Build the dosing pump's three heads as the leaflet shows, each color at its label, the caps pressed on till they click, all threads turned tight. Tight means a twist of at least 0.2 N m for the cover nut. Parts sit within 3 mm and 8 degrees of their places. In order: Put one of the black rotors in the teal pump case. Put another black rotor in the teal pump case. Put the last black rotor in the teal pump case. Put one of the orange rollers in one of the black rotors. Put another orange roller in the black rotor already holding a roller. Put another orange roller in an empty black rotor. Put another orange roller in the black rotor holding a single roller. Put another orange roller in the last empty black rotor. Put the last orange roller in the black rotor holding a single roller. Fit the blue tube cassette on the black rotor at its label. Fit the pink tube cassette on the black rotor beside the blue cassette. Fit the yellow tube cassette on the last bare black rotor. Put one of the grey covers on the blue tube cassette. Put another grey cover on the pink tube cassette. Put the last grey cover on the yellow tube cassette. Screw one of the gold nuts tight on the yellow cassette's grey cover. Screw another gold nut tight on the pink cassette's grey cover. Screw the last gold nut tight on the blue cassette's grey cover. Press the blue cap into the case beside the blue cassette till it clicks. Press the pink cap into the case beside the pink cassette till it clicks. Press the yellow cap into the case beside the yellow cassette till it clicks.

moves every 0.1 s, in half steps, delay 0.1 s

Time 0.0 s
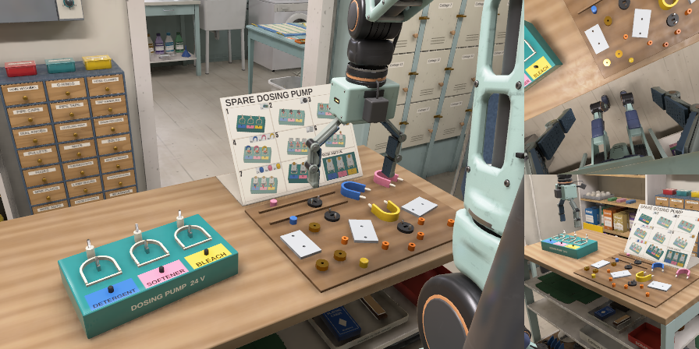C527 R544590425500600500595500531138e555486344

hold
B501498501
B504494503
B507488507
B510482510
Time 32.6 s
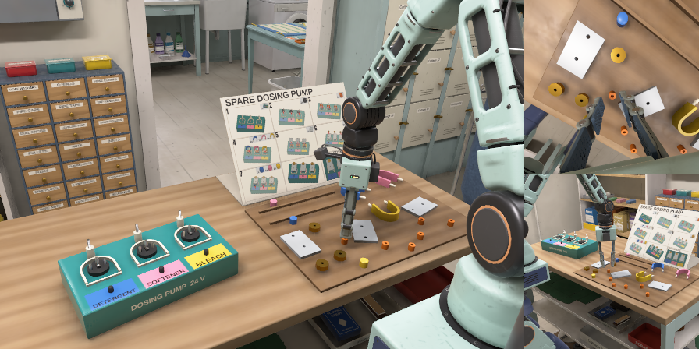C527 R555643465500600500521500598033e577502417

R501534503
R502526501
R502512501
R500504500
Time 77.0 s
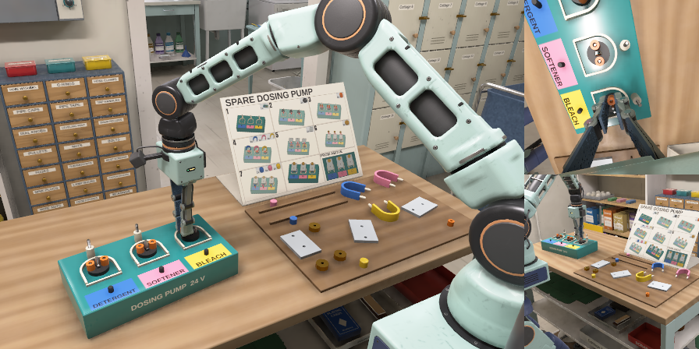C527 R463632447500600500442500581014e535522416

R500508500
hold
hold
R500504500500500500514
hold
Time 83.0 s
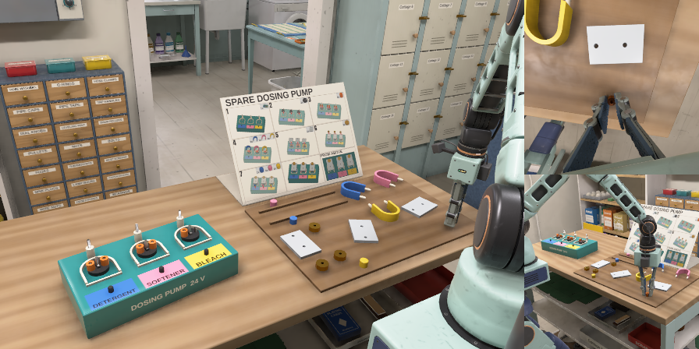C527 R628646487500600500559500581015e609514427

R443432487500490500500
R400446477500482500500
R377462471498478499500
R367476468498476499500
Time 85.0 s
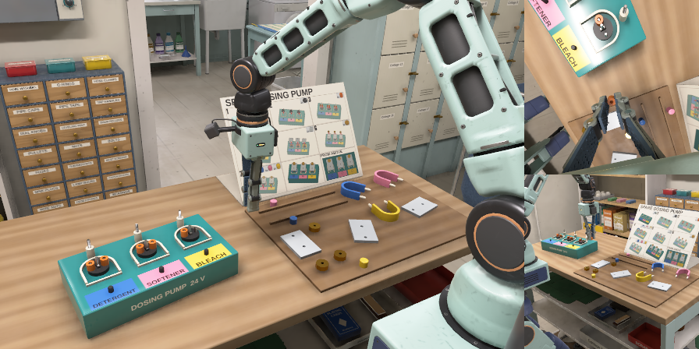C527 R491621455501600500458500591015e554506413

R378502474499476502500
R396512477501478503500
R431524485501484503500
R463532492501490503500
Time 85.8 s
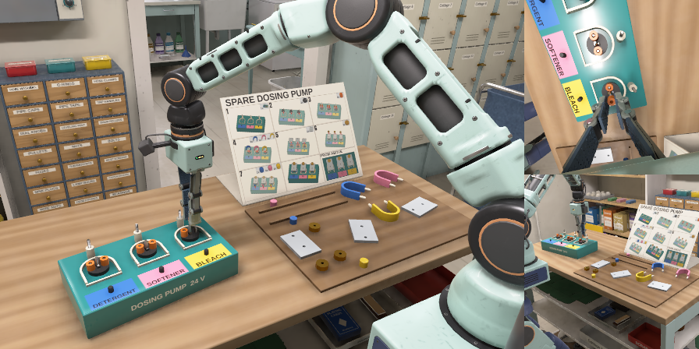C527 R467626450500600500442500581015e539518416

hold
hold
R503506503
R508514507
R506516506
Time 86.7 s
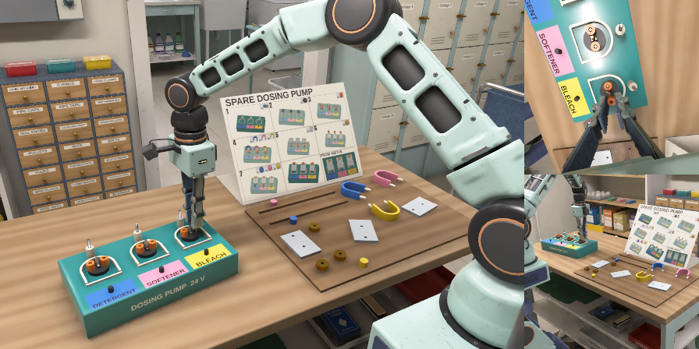C527 R468630451500600500442500581015e539520417

R500514500
R500512500
R500508500
hold
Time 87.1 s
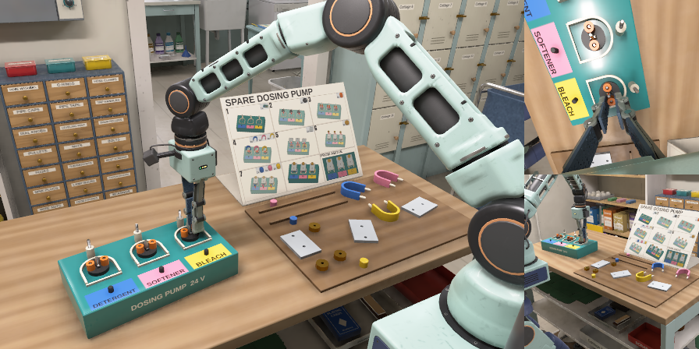C527 R468633451500600500442500581015e538521418

hold
hold
R500500500500500500513
hold
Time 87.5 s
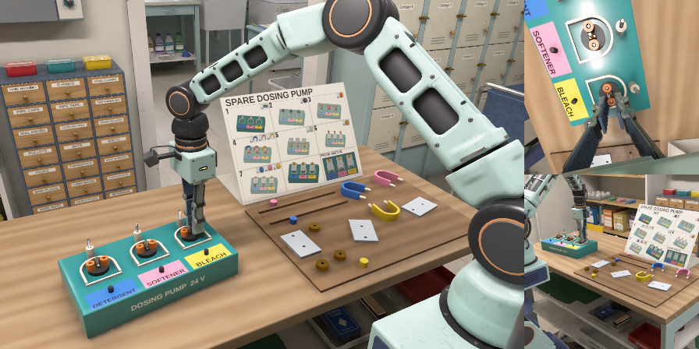C527 R468633451500600500442500581016e538521418

hold
hold
hold
hold
R502470501500502500500
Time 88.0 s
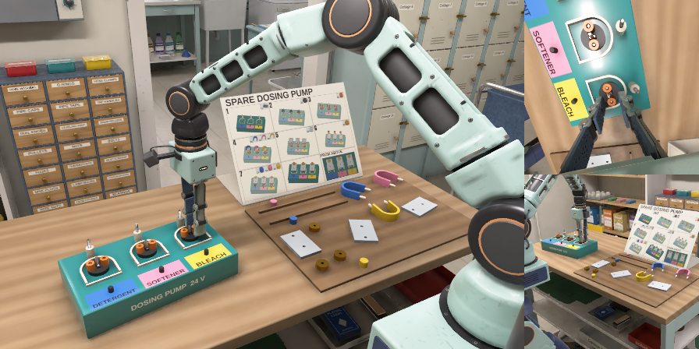C527 R468633451500600500442500581028e538521418

R509440505500504500540
R540428526502512501540
R571438552500520500540
R595466568498526499536
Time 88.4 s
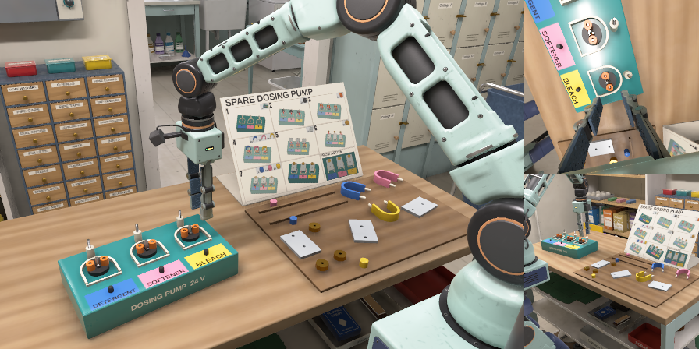C527 R476619456500600501449499586053e546513416

R606496574498528499500
R607512576500530500500
R613516578501532498500
R612518576500532500500
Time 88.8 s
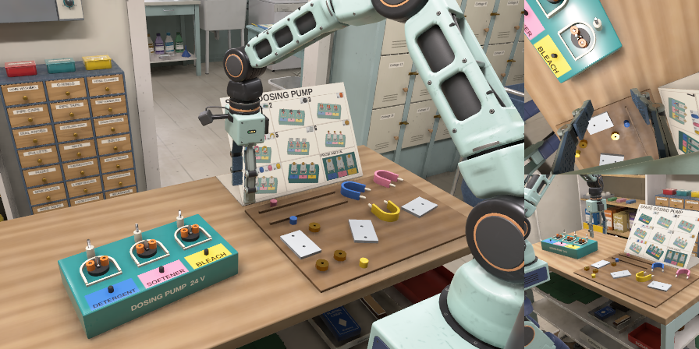C527 R500620473500600500470500595076e557510420

R611518578500534500500
R609518577501536498500
R609518577501536498500
R609518577500536500500
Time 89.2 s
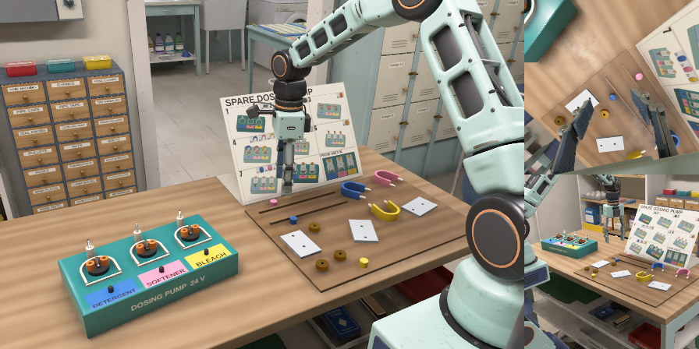C527 R524624490500600500496500600076e566512425

R609518577500536500500
R611518578501534498500
R607518576501532498500
R609518577502532501500
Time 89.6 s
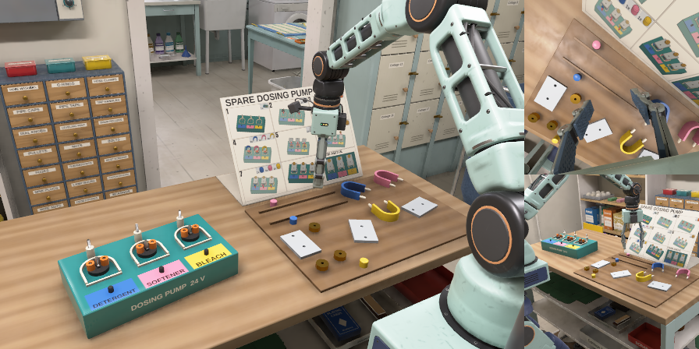C527 R548628507500600499522501598076e575518433

R608522574502530501500
R597528569503528499500
R578534556501524498500
R550538538500518500500
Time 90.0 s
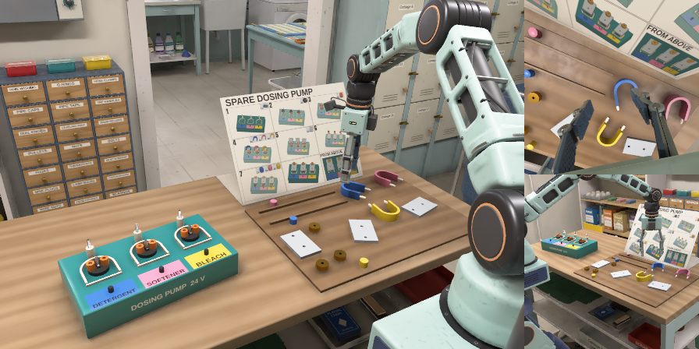C527 R568634521500600499542501591076e582529442

R529536520502512501500
R510522508
hold
R500500500501500498500
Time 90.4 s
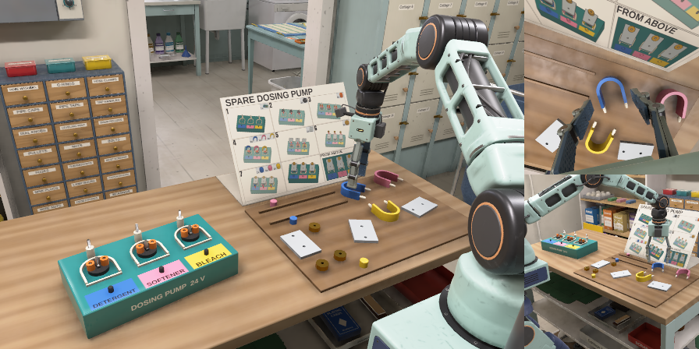C527 R572639524499600500547500588076e584533444

hold
hold
R498518499
R497534501
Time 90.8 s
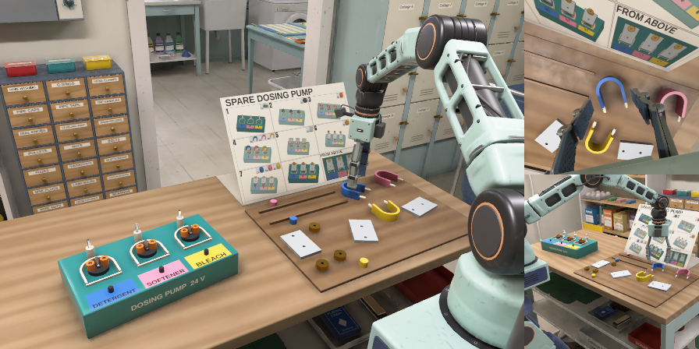C527 R572640524500600500547500588076e583534445

R497538501
R500528500
R500514500
hold
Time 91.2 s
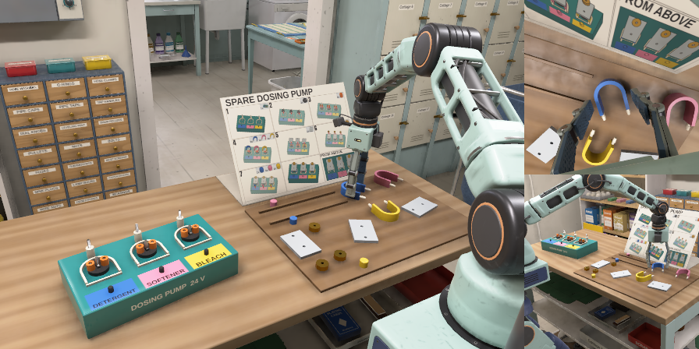C527 R572647524500600500547500588076e583537446

hold
R500500500500500500471
hold
hold
hold
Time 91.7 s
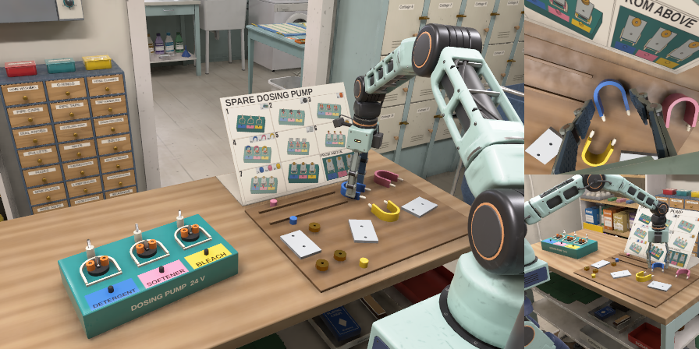C527 R572647524500600500547500588060e583537446

hold
hold
hold
hold
R498470499
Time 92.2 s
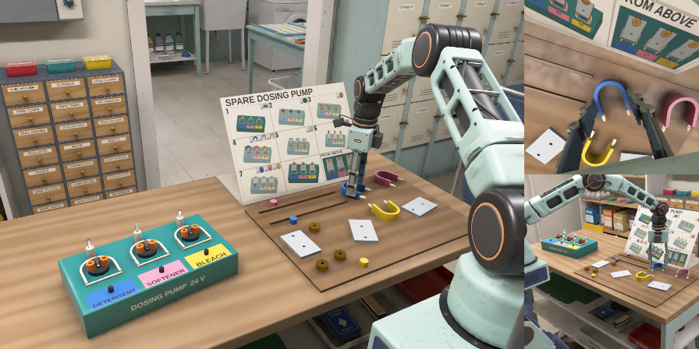C527 R572647524500600500547500588057e583537446

R493438496
R468416476500504500500
R439416454500506500500
R415436438500506500500
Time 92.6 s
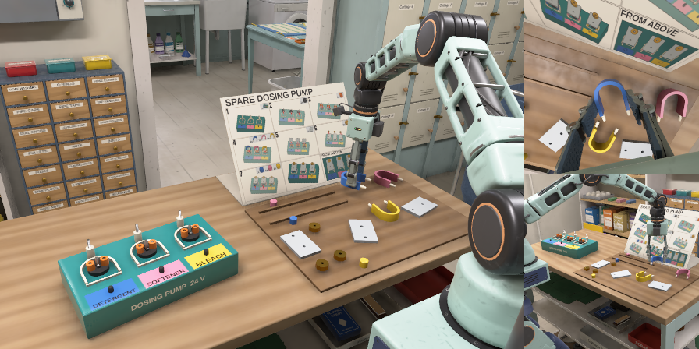C527 R567633521500600501548499588057e580525439

R400460426498508499500
R393480424496508499500
R389484422497508501500
R390486419497508501500
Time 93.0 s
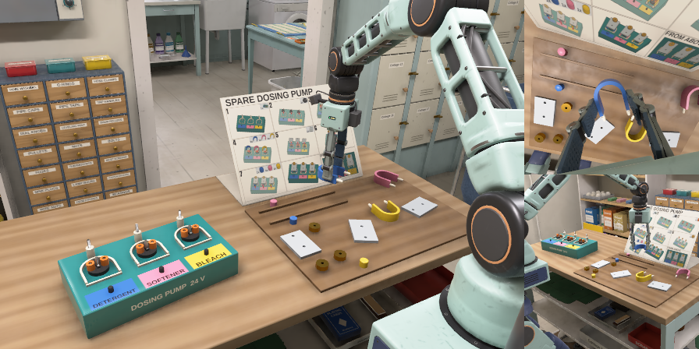C527 R546625505500600501553499585057e570514429

R392486419500510500500
R393488422500510500500
R392488421498510499500
R392488421497510501500
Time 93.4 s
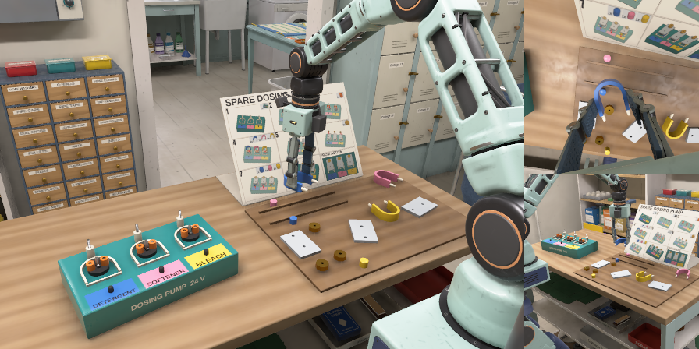C527 R522622487500600501559499581057e560509420

R391488423499510502500
R392486421500510500500
R390486420498510499500
R392488421497510501500
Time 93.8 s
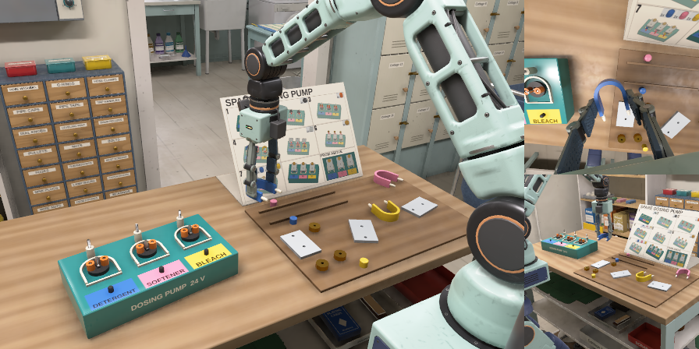C527 R498619470501600501565499576057e549508412

R393488422499510502500
R392488421499510502500
R392486421499510502500
R393488424500510500500
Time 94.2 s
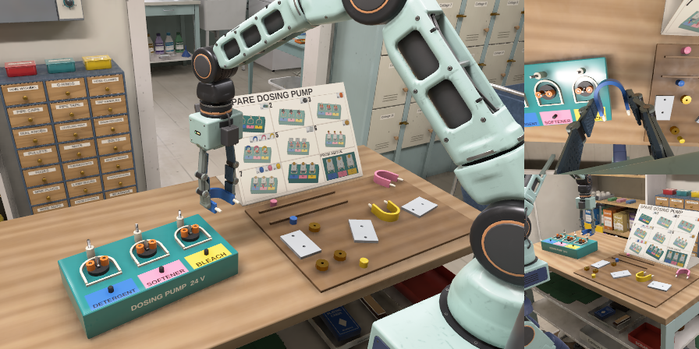C527 R474616452500600500571500570057e538511405

R391488423500510500500
R391488423499508502500
R392488421499508502500
R392494421499508502500
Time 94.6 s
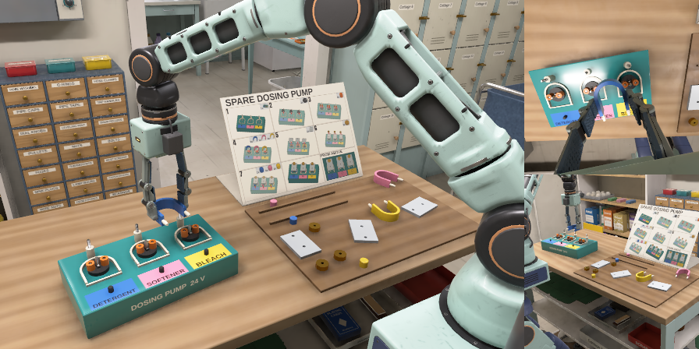C527 R451614435500600500576500565057e525519398

R395506424499508502500
R411528438499508502500
R430548451499506502500
R459554471499504502500
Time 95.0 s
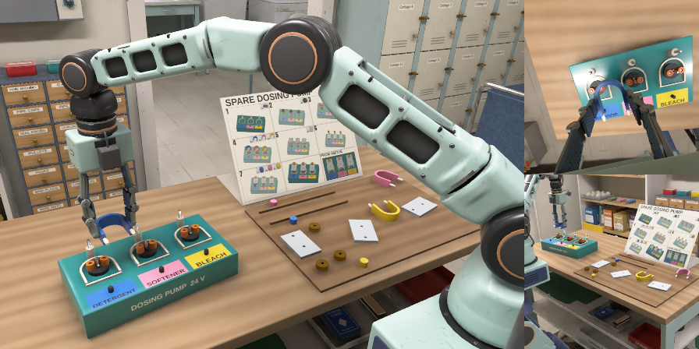C527 R430617420501600500580500560057e511535393

R482544490501504503500
R496524501
hold
R502500501
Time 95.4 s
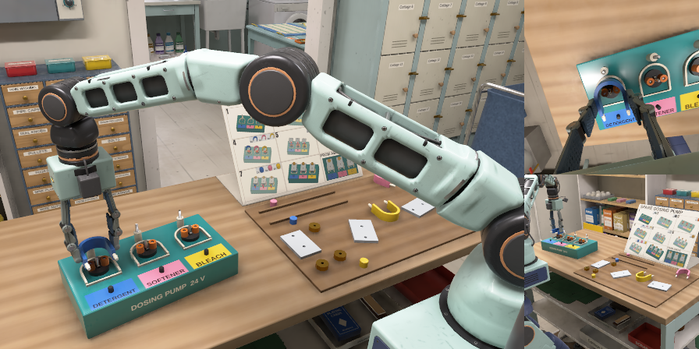C527 R426625417500600500581500558057e509538392

hold
hold
R501506498
R504510495
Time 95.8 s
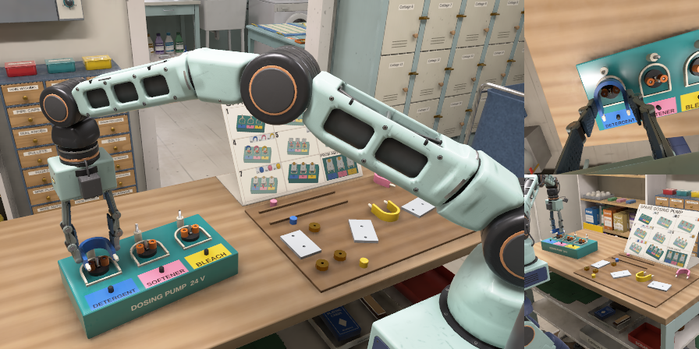C527 R426625417500600500581500558057e509538392

R504514495
R501516498
R500520500
R498520499
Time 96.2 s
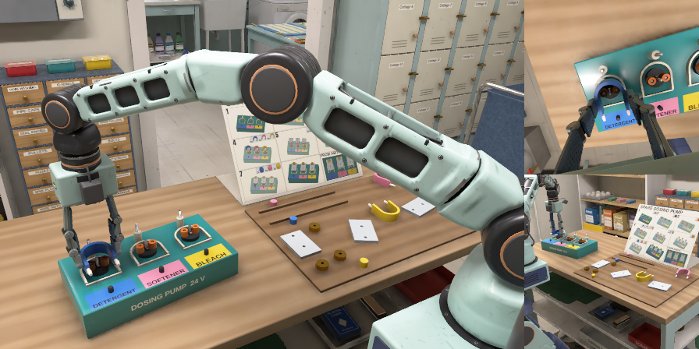C527 R427628417500600500581500558057e509538392

R500510500500498500500
R500502500
R500500500500500500500
R500500500
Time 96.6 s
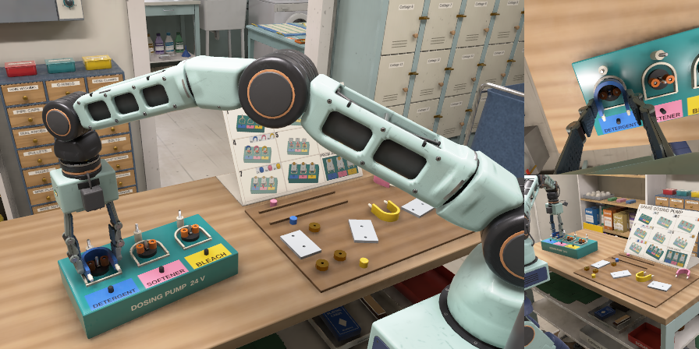C527 R427630417500600500581500559057e509539392

hold
R499504502
R499508502
R500512500
R500512500500502500500
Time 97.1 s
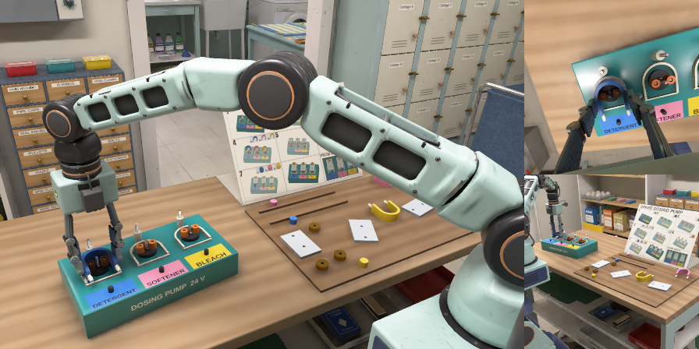C527 R426632417500600500581500559057e508540392

R500508500
hold
hold
R500500500500500500513
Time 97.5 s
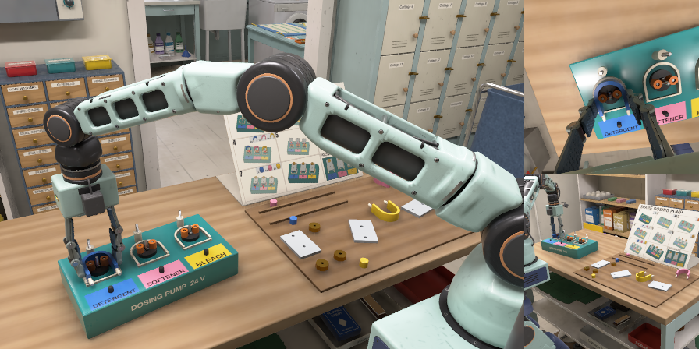C527 R427633417500600500581500558057e508540392

hold
hold
hold
hold
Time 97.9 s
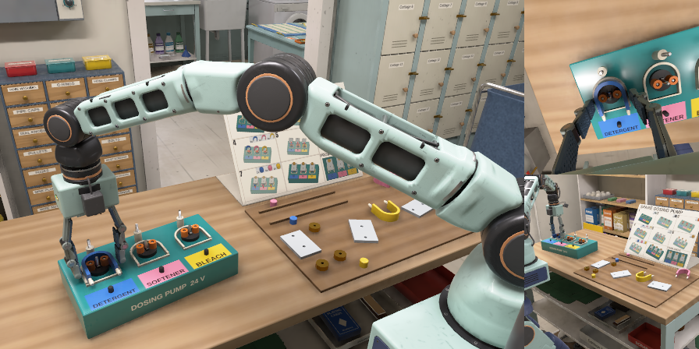C527 R427633417500600500581500558070e508541392

hold
R500470500
R507440504500498500506
R536422525
R568428548502498501500
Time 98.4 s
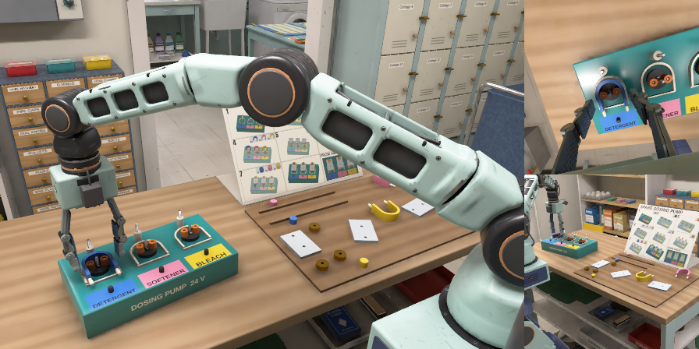C527 R428625418500600500581500559073e512533393

R593454567
R607484576500496500500
R612504580500496500500
R609506577502496501500
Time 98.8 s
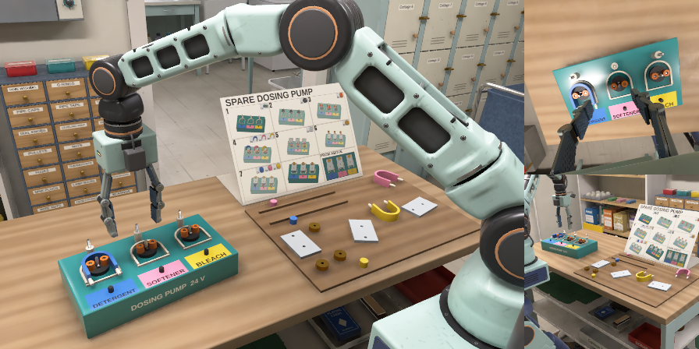C527 R448617433498600501580501561076e527516398

R611508578503496499500
R610510580503496499500
R608510579502496501500
R610508580502496501500
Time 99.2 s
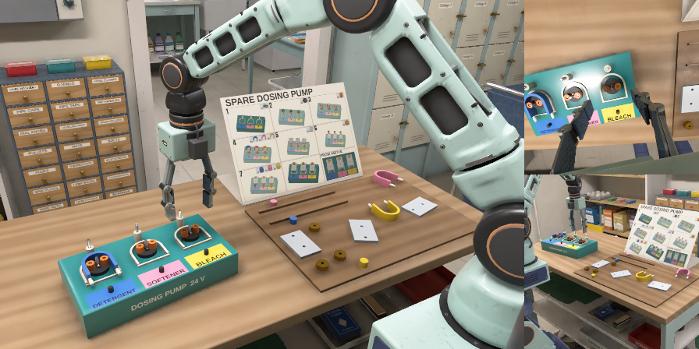C527 R472619450497600503578500563076e540508404

R610508580502496501500
R609510577502496501500
R609510577502496501500
R608508579502496501500
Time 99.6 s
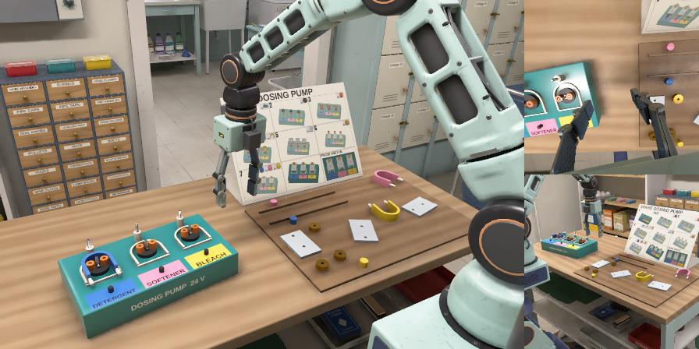C527 R496621467496600504576501566076e552505411

R610508580504496501500
R610510580504496501500
R611510578502496501500
R610510580502496501500
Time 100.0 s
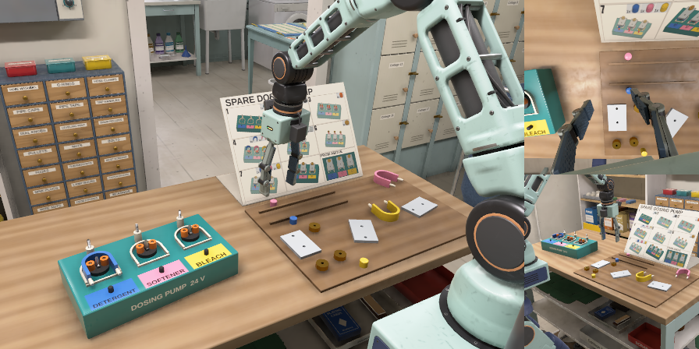C527 R520623484494600505573501568076e563506418

R610510580504496501500
R608508579504496501500
R610508580504496501500
R608510579502496501500
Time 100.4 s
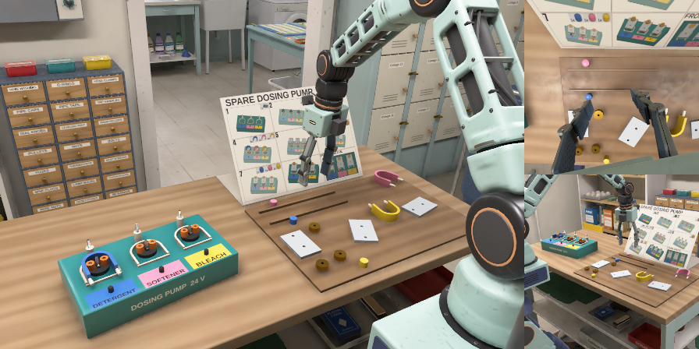C527 R544625502493600506571500571076e574511427

R610510580502496501500
R610510580504496501500
R608510579504496501500
R608510579504496501500
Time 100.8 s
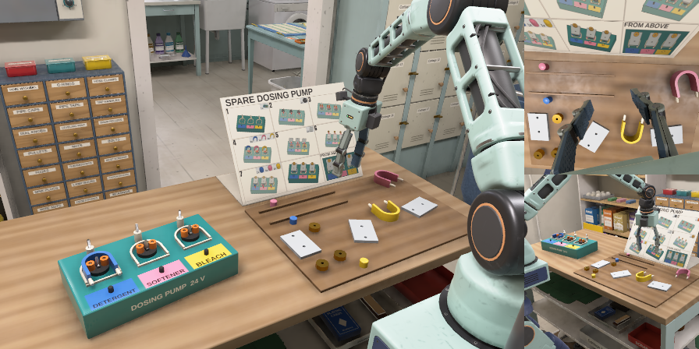C527 R568627519492599507568500573076e586521437

R608512579504496501500
R607516578
R593528567502498501500
R578540558502498501500
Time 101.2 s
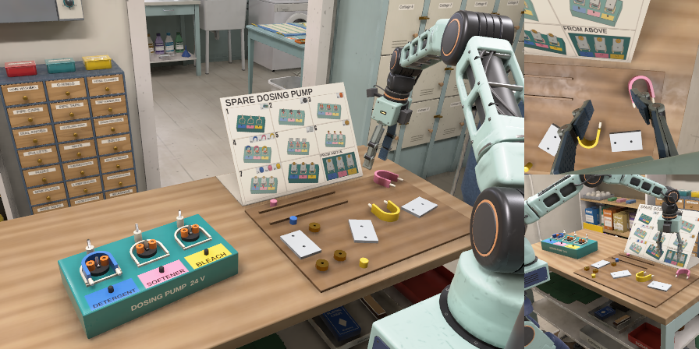C527 R592630536490599508566501575076e597540447

R549542538504498501500
R523538518
R508522507
hold
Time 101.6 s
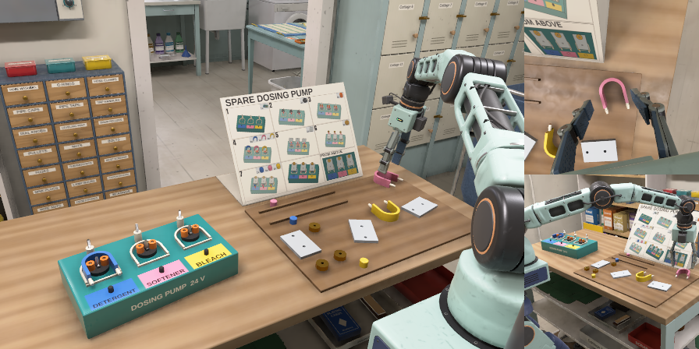C527 R601639542489599508565501576076e601552451

hold
R499498502
hold
hold
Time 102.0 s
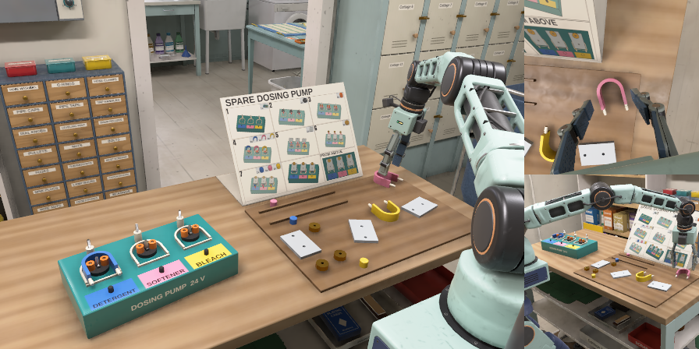C527 R601639543489599509565500576076e601552451

R497518501
R497536501
R497540501
R500528500
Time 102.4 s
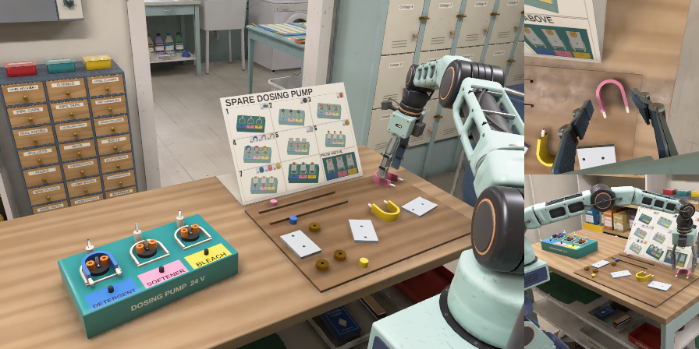C527 R601644543489599509565500576076e600555451

R500514500
hold
hold
R500500500500500500471
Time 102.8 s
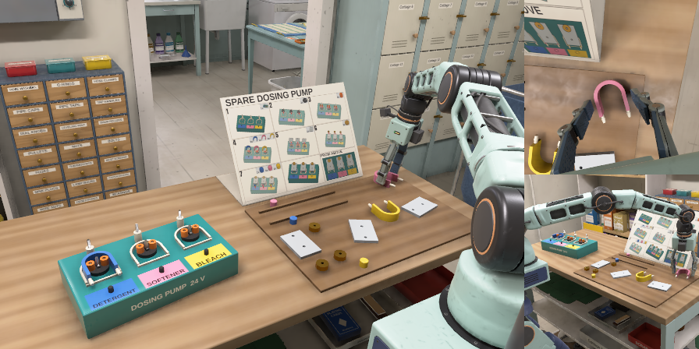C527 R601647543489599509565500576076e600556452

hold
hold
hold
hold
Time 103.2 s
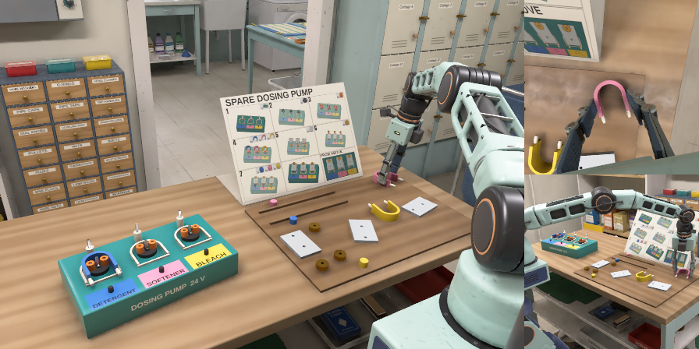C527 R601647543489599509565500576057e600556452

hold
hold
hold
R496468499
R490438492
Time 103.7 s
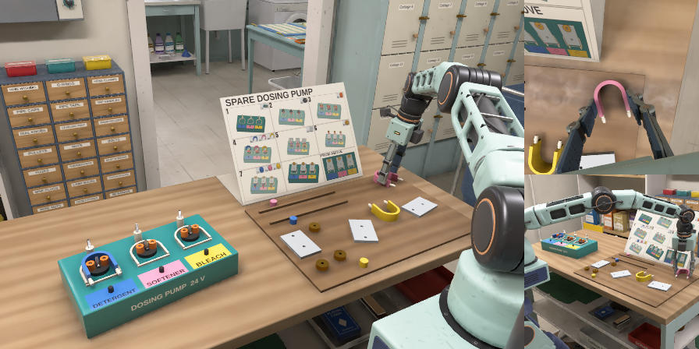C527 R601646543489599509565500576057e600555451

R458422469
R422434444498502499500
R400452428499504497500
R392472419498504499500
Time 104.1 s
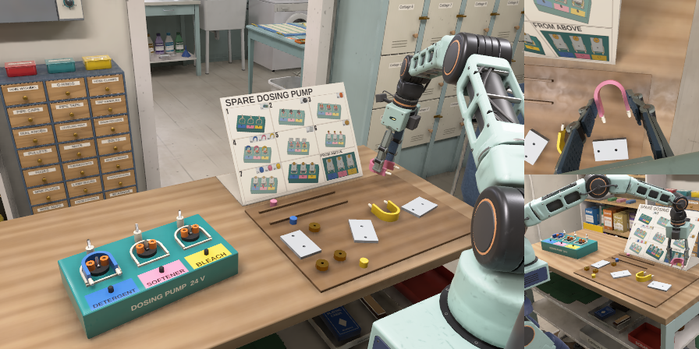C527 R589631535490599510566499575057e594531443

R389484416497504501500
R388486418497504501500
R388486418497504501500
R388486418498504499500
